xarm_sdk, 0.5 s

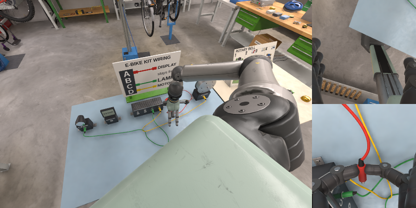R 381 -386 77, 1 1 -100, -86 51 0, 5, tips 0 -15 128, 23 87 141, 0 8 130, -23 83 143. L 382 250 517, 0 0 -100, 0 -100 0, 126, tips 0 76 145, 23 -74 147, 0 -74 147, -23 -74 147. Base. Head -38 54. Camera 111 -47 761, 46 -37 -81, -62 -78 0
right.set_servo_cartesian([380.6, -385.8, 77.0, 179.9, 0.7, -120.9])
right.set_gripper_position(36)
right.move_thumb(0.0, -15.5, 128.5)
right.move_index(23.0, 86.8, 141.4)
right.move_middle(0.0, 7.5, 130.0)
right.move_ring(-23.0, 82.8, 143.4)
left.set_servo_cartesian([381.9, 249.7, 517.4, -179.9, 0.2, 0.1])
left.set_gripper_position(850)
left.move_thumb(0.0, 75.7, 144.9)
left.move_index(23.0, -74.0, 146.6)
left.move_middle(0.0, -74.0, 146.6)
left.move_ring(-23.0, -74.0, 146.6)
base.move(0.0, 0.0, 0.0)
head.move(-38.4, 53.9)

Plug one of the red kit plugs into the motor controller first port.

right.set_servo_cartesian([402.8, -276.2, 75.1, 180.1, 0.8, -161.4])
right.set_gripper_position(0)
right.move_thumb(0.0, -1.5, 120.2)
right.move_index(23.0, 89.1, 139.9)
right.move_middle(0.0, -14.4, 114.0)
right.move_ring(-23.0, 78.5, 145.2)
left.set_servo_cartesian([381.7, 250.0, 517.4, -179.9, 0.1, 0.1])
base.move(0.1, 0.0, 0.0)
